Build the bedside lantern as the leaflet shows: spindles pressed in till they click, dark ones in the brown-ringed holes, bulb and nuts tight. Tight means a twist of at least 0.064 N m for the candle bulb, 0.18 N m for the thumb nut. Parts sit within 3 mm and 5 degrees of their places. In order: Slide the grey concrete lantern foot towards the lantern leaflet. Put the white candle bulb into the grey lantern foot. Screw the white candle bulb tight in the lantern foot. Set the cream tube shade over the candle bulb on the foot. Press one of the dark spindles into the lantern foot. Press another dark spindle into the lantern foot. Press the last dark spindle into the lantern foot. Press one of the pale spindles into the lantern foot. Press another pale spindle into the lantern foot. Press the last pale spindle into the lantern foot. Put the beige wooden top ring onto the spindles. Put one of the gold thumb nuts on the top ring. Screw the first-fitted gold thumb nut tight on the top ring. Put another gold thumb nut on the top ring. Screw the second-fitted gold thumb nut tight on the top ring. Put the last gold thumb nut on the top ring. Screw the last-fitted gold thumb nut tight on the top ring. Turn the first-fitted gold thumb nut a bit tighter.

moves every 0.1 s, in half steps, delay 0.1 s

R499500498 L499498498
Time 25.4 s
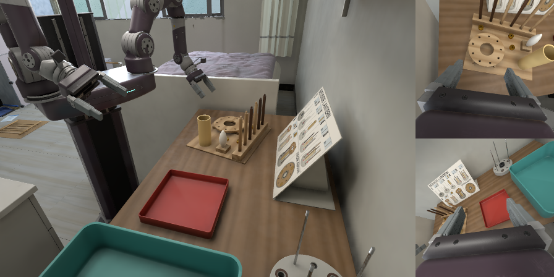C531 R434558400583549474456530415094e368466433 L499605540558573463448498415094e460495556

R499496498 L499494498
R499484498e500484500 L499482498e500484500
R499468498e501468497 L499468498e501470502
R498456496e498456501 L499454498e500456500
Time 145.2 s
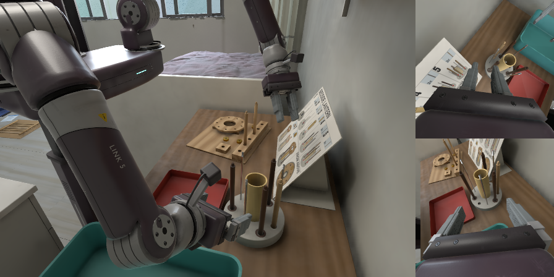C531 R505592335547557567582500442094e444508328 L553574399511574434401500483032e510473443

L480528602500468500500
L472532600500466500500
L467534598500466500500
L463536599500466500500
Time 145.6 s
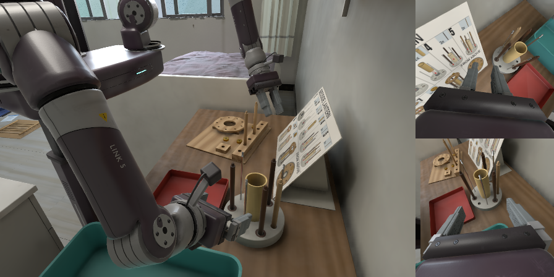C531 R505592335547557567581500442094e444508328 L549580420527573438408500460032e507473455

L460532598499466498500
L458528598499464498500
L457522596500464500500
L458518593500464500500
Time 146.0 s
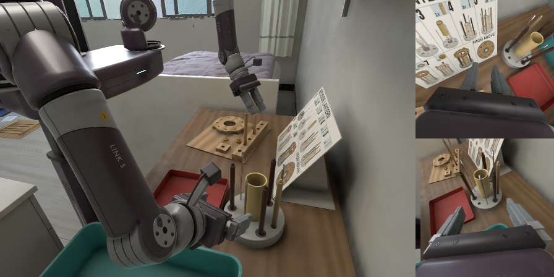C531 R505592335547557567581500442094e444508328 L541587441543572446422500438032e501477467

L459514590500462500500
L462514589500462500500
L467516584502462499500
L475522578502466499500
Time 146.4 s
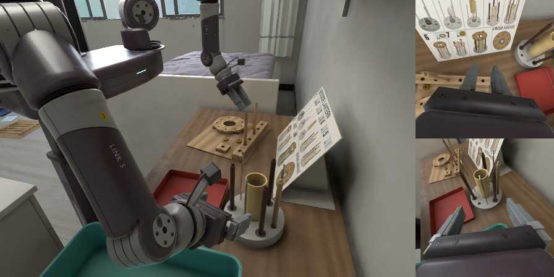C531 R505592335548557567581500442094e444508328 L533590460556572458441499419032e494479479

L492530553500476500500
L508536527500486500500
L510524511
hold
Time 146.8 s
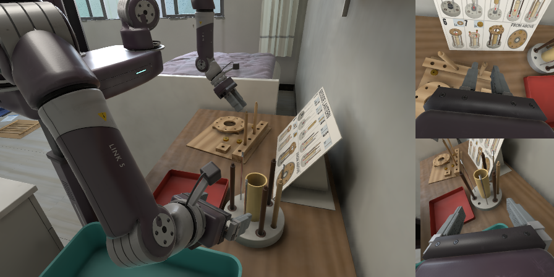C531 R505592335548557567581500442094e444508328 L533596469562572467453499411032e491486485

L496498502502498499500
hold
hold
L515518489500500500494
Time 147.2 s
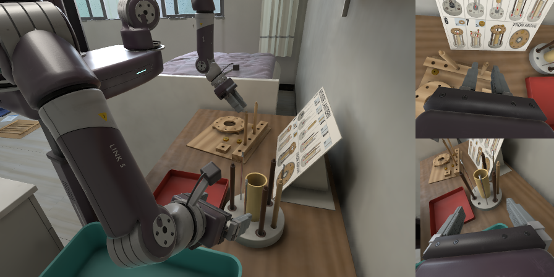C531 R505592335548557567581500442094e444508328 L533597469562572468454500411032e491487485

L530536479498500501500
L528534480
L518522487
L508510494
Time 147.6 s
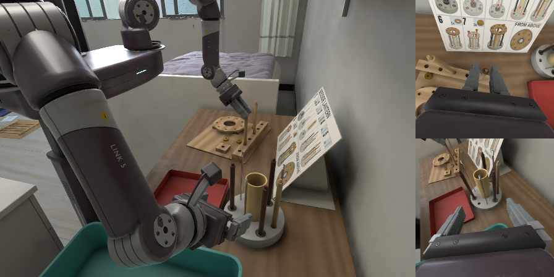C531 R506592335547557567581500442094e444508328 L538603466562572468454499411026e495492482

hold
hold
L497498499500500500474
hold
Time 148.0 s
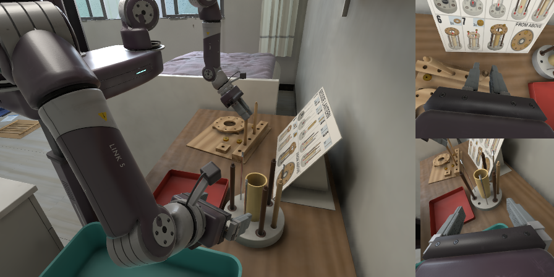C531 R505592335548557567581500442094e444508328 L539604465562572468454499411026e496494482

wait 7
L497500499
hold
hold
L497482499
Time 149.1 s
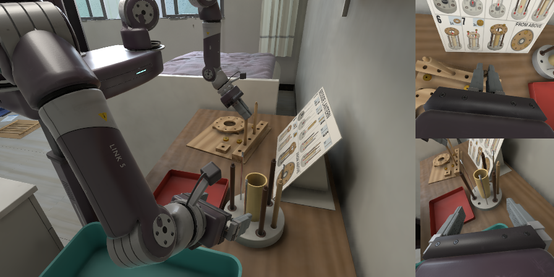C531 R505592335548557567581500442094e444508328 L539604465562572468454500411013e496494481

L497462499
L498444501
L497438495500502500500
L494448465500512500500
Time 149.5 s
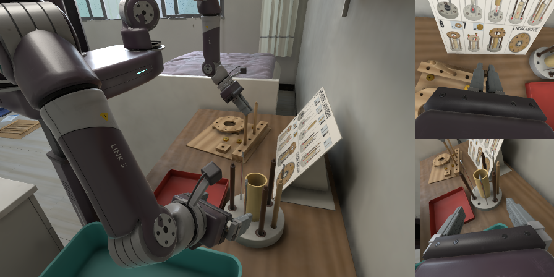C531 R505592335547557567581500442094e444508328 L539597465562572468455499411013e495487481

L489466430499524498500
L484484406499532498500
L477492396498536501500
L470496395498538501500
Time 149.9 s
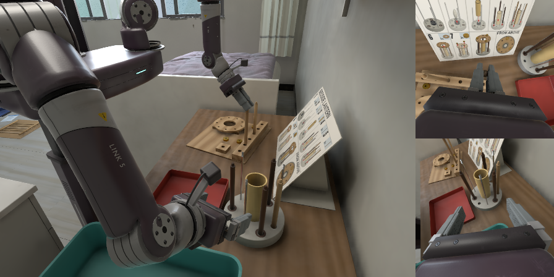C531 R505592335548557567581500442094e444508328 L537590453557572460442500418013e495480473

L465498397497538499500
L457498401497538499500
L452498403500538500500
L447498408500538500500
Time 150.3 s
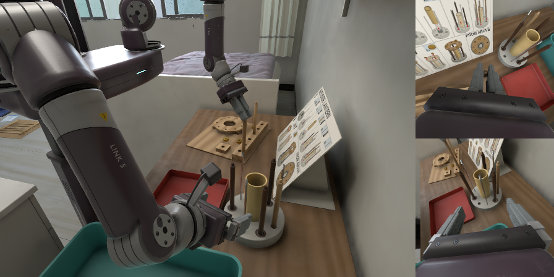C531 R505592335548557567581500442094e444508328 L530589431544572446423500436013e497479462

L444500409498538501500
L441500413498538501500
L440500416498538501500
L440498416497538499500
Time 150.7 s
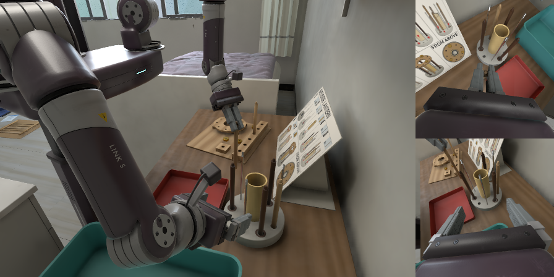C531 R505592335548557567581500442094e444508328 L519590412528572437409500459013e496479450

L441498413497536499500
L446500409498536501500
L455500404498536501500
L473502400500530500500
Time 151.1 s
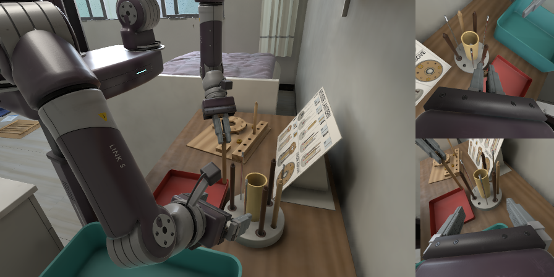C531 R505592335548557567581500442094e444508328 L508590393511572431401500484013e494480436

L492502400500524500500
L514504409498516501500
L529506422497508499500
L533516443
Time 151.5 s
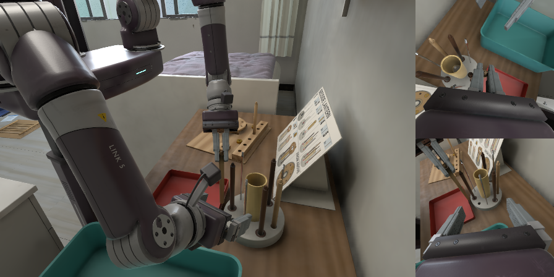C531 R505592335548557567581500442094e444508328 L506591372498572431400499502013e493482423

L527520463
L516514483
hold
L500500500500500500500
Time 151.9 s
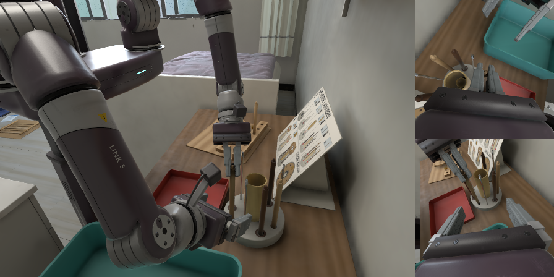C531 R505592335548557567581500442094e444508328 L511594363497572430400500504013e495488418

L498498501
hold
hold
hold
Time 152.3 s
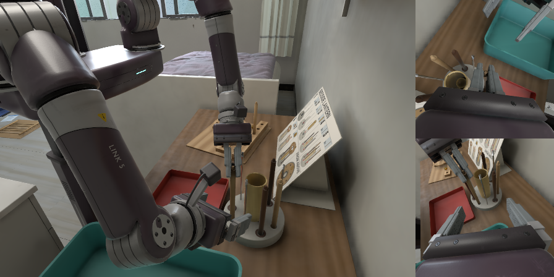C531 R505592335548557567581500442094e444508328 L512594362497572430400500504013e495488418

L499498503
L500498504
hold
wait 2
L498504501
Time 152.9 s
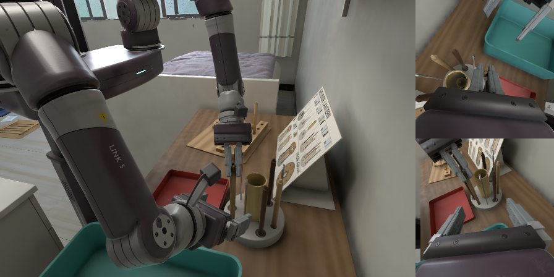C531 R505592335548557567581500442094e444508328 L512594363497572430400500504013e495488418

L501510502
L501512502
L499512503
L498512501
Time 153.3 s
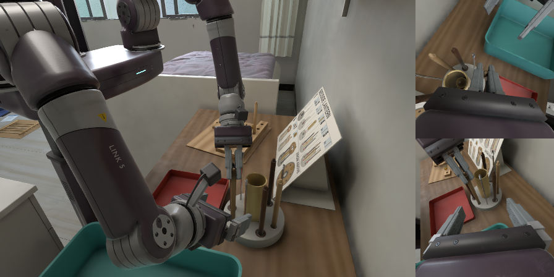C531 R505592335548557567581500442094e444508328 L512597363497572430400499504013e496490418

L496512502
L497508504
hold
hold
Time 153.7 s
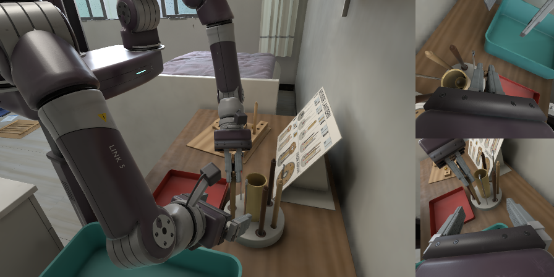C531 R505592335548557567581500442094e444508328 L512599363497572430400500503013e496492417

hold
L498508501
L498518501
L499520503
L497522504
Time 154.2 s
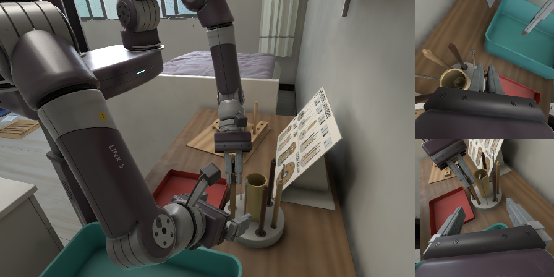C531 R505592335548557567581500442094e444508328 L512601362497572430400500504013e497494417

L497522504
hold
hold
hold
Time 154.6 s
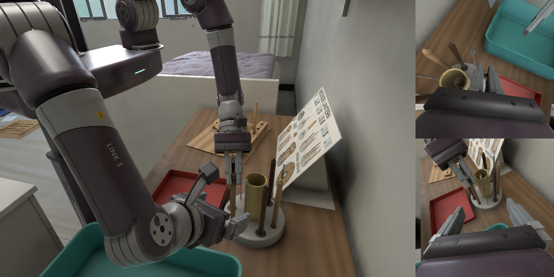C531 R505592335548557567581500442094e444508328 L512601363497570429400500504013e497495417

L498508501
L498498501
L498496501504500500500
hold
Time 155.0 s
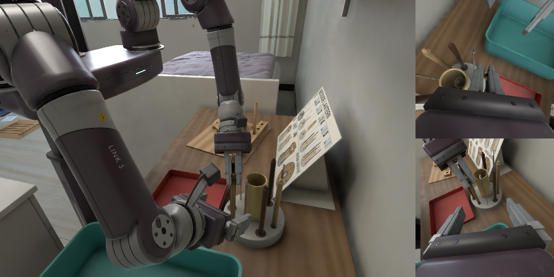C531 R505593335548557567581500442094e444508328 L512601363497571430400500503013e497495417

hold
hold
L499496503
L499498503502500499514
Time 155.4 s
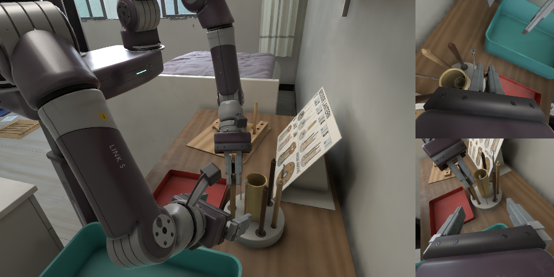C531 R505592335548557567581500442094e444508328 L512601363497572430400500504013e496494417

hold
hold
hold
L498500501
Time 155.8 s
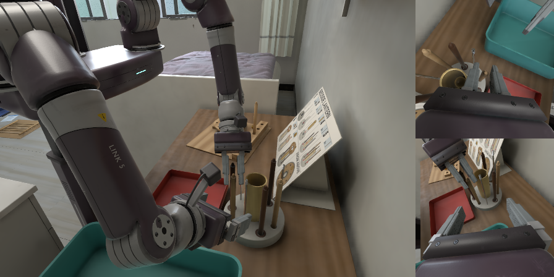C531 R505592335548557567581500442094e444508328 L512601363497572431400500504027e496494417

hold
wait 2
L502464523498494501500
L509432547498488501505
L513424569497482499500
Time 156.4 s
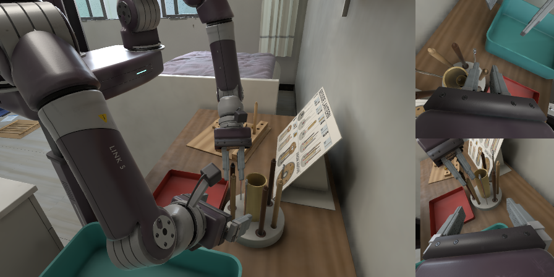C531 R505592335547557567581500442094e444508328 L513596366500572430400500500027e496491418

L518432584497478499500
L523442595498474501500
L527452600498470501500
L533460602498468501500
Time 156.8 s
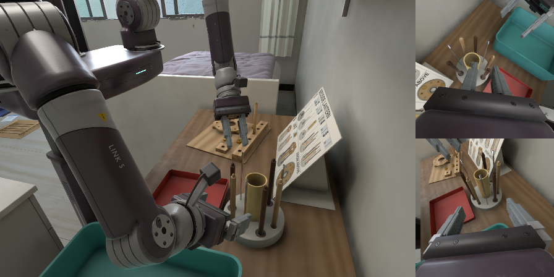C531 R505592335547557567582500442094e444508328 L517583384512570430401500483032e494477431

L535466603498466501500
L538476604500462500500
L541484605500460500500
L542492602499460498500
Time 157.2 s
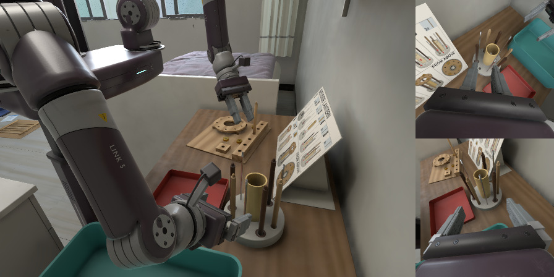C531 R505592335548557567581500442094e444508328 L525576405530569435409500458032e492469445

L541500600499462498500
L539506601499460498500
L536512605499460498500
L532518604499460498500
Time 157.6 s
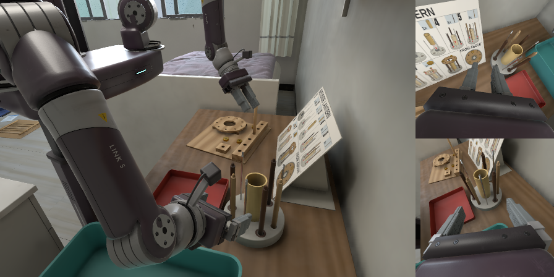C531 R505592335548557567581500442094e444508328 L534576427548568444424499434032e492469457

L526522605499460498500
L520524608501460497500
L514526609502460499500e501526548
L509530608502460499500e503530549
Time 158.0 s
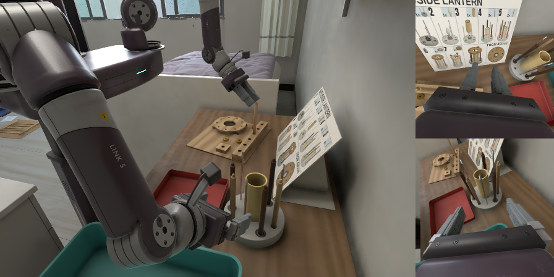C531 R505592335548557567581500442094e444508328 L540581449562567459446499416032e492474468

L508530611501458497500
L507534612501458497500
L506536610501460497500
L506538601501464497500
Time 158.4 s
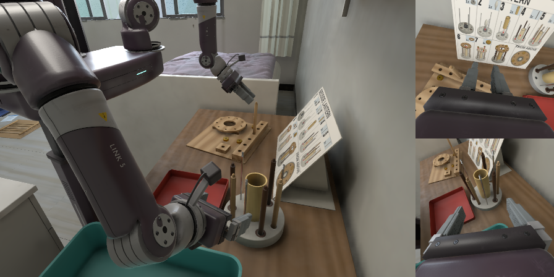C531 R505592335548557567581500442094e444508328 L542588472572566478472499404032e491481479

L508538591501470497500
L515538568501478497500
L517534545502484499500
L511520523
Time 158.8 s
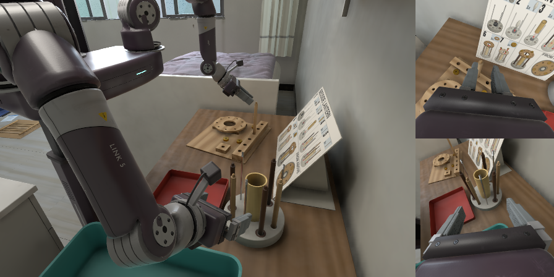C531 R505592335548557567581500442094e444508328 L545597489576564492490499401032e491491488

hold
L498498501502498499500
hold
hold
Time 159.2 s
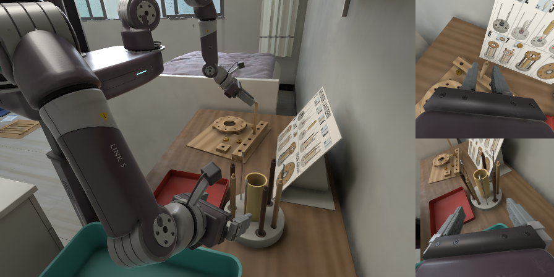C531 R505592335548557567581500442094e444508328 L546598491577564494493500400032e492493488

L516516497500500500494
L534532493
L534530493
L522520496499500498500
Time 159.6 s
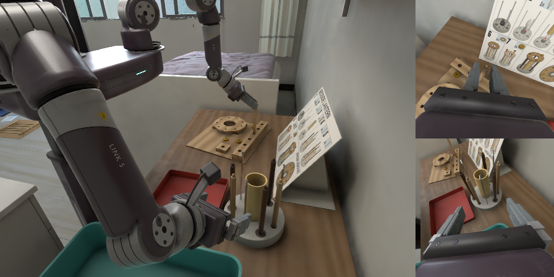C531 R505592335548557567581500442094e444508328 L551603490577564494492500400026e495497487

L508508498
hold
L497496499
L497498499500500500474
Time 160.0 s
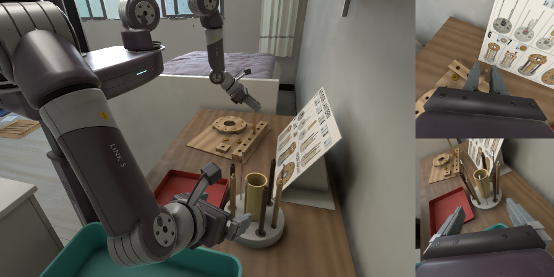C531 R505592335548557567581500442094e444508328 L553605490577563494493500400026e496501486

hold
hold
Le488502488
hold
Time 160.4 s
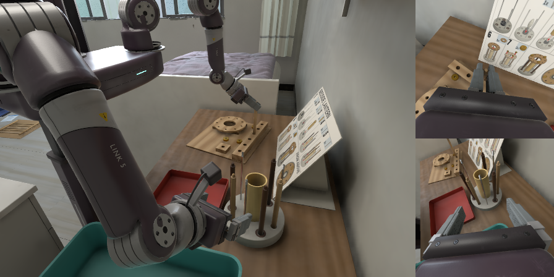C531 R505592335547557567581500442094e444508328 L553605490577564494493500400013e496500486

hold
hold
L498482501
L498462501
L497444499
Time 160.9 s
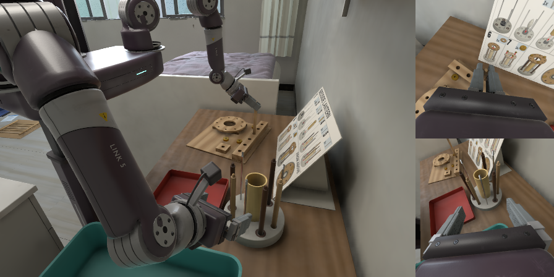C531 R505592335547557567581500442094e444508328 L553604490577564494493500400013e495500486

L497436493
L494450463500510500500
L489470430500520500500
L486488405500526500500e499488461
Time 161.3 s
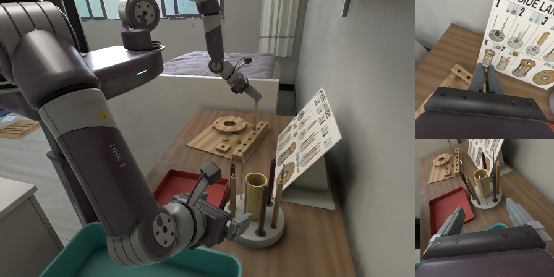C531 R505592335548557567581500442094e444508328 L553592487577564492490500400013e493489483

L484498392497530499500
L484502388497532499500
L482504387500534500500
L480506388500534500500
